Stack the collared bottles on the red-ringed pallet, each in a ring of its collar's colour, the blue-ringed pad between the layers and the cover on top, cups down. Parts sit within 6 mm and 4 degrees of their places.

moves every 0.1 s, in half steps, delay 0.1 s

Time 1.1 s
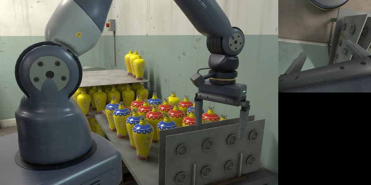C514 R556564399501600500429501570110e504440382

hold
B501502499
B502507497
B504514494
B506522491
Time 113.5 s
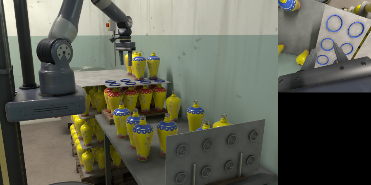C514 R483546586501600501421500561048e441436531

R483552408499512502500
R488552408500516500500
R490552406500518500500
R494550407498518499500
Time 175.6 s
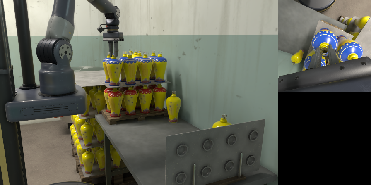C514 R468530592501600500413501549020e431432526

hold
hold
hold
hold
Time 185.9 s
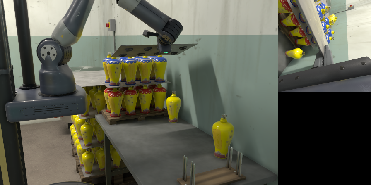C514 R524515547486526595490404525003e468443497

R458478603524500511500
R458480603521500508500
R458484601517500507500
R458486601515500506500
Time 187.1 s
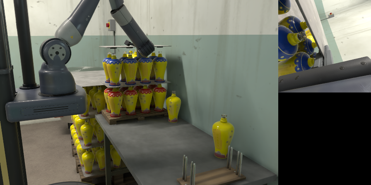C514 R502519603485501599499400501003e469448525

hold
hold
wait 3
R499498496502500501500
hold
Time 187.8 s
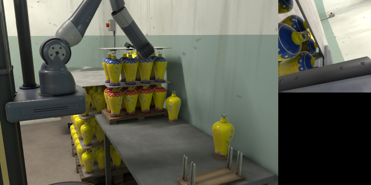C514 R502520603485501599499400501003e469448525

R501498496
hold
R499498498
hold
R501504498
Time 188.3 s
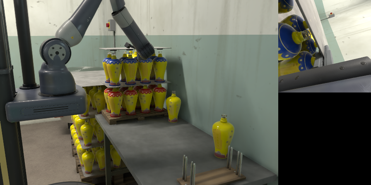C514 R502520603485501599499400501003e470448525

R502510499
R501514498
R499516498
R499514498
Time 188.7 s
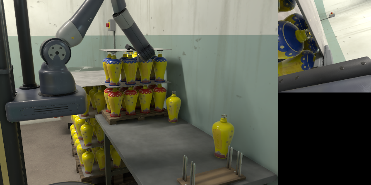C514 R503524603485501599499400501003e472451526

R501510498
R501504498
R499500498
hold
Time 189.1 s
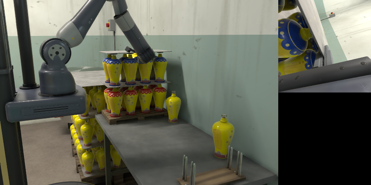C514 R503525603485501599499400501003e473452527

hold
R499498498500500500540
R499498498500500500540
R499498498500500500540
R498500499500500500534
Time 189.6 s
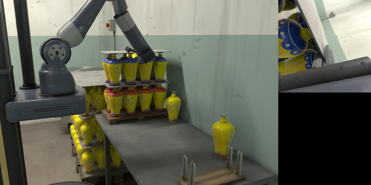C514 R503525603485501599499400501018e473452527

hold
hold
hold
hold
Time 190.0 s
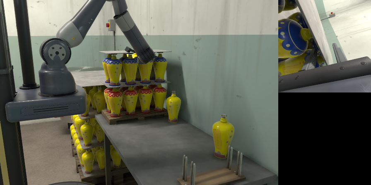C514 R503525603485501599499400501047e473452527

R500496492
R502494478
R506492456
R510488432
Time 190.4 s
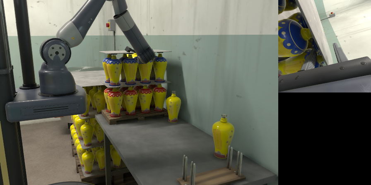C514 R503525600485501599499400501047e473451524

R512476418
R513458414
R511444422
R510436432
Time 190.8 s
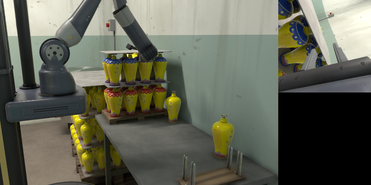C514 R506518583485501599499400501047e470445512

R507442450500498500500
R504460468
R503478482
R500490494
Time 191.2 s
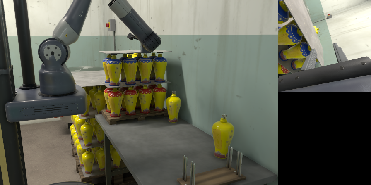C514 R507508573485501599499400501047e464441507

hold
hold
hold
hold
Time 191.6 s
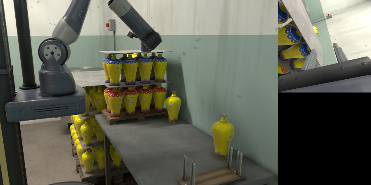C514 R507507573484501599499400501047e464440507

hold
hold
hold
hold
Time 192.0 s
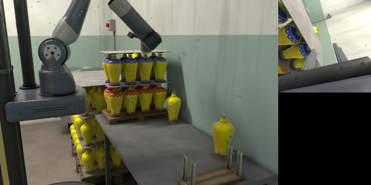C514 R507507573484501599499400501047e464441507

hold
hold
hold
hold
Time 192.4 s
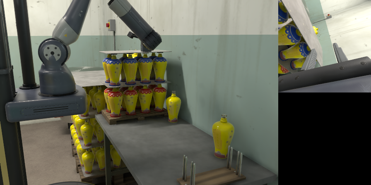C514 R507507573484501599499400501047e464441507

done
